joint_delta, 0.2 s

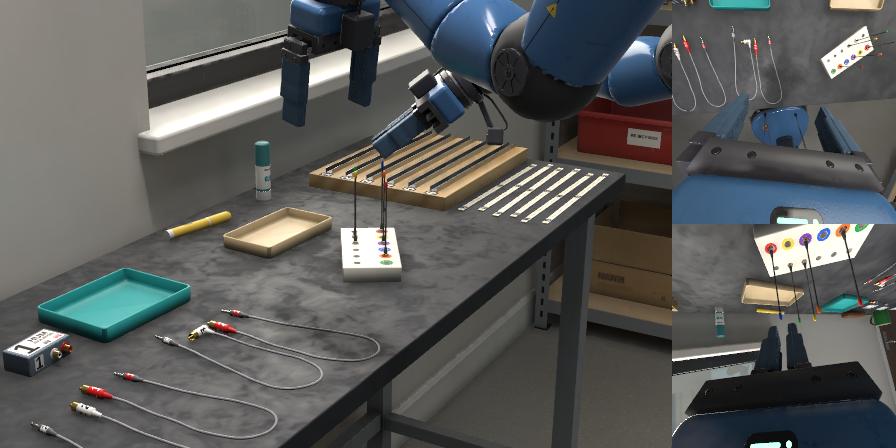R joints 34 10 80 46 -64 -67, 586 -383 155, 73 29 -62, -37 93 0, 13. L joints -31 29 90 1 -109 -171, 542 -71 288, 14 -11 -98, -39 -92 5, 94. Torso joints 820. Camera 62 1073 582, 36 -87 -33, -93 -38 0

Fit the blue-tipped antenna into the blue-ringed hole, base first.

R499505459513526471500
